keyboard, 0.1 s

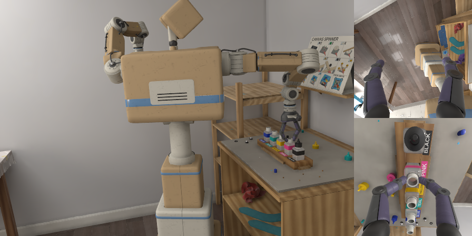R 533 552 1577, 0 100 -1, -98 0 -21, 22, tips 0 -20 146, 0 18 146. L -234 228 1951, 0 100 0, 99 0 -15, 126, tips 0 75 146, 0 -74 147. Base. Camera 679, -2 24 97, 100 8 0

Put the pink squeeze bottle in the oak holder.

R> x15
